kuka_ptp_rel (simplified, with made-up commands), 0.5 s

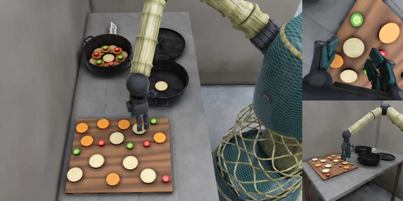R joints 132 31 36 109 -60 -55 56, 704 -173 880, -1 0 -100, 8 100 0, 72. Torso joints 538. Base. Camera 993 575 1993, -26 -57 -78, -91 42 0

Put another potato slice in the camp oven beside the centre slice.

PTP_REL {A1 -1.03, A2 -0.62, A3 -0.03, A4 -0.60, A5 -0.03, A6 0.57, A7 0.25}
